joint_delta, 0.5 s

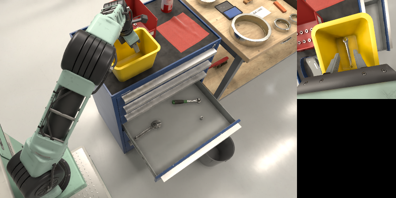R joints -10 41 38 87 -44 53 -117, 748 195 1096, 29 0 -96, 0 -100 0, 42. Torso joints 749. Camera 403 -397 1853, 29 39 -88, 83 -55 3

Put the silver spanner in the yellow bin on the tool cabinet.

R518418546461570606448500
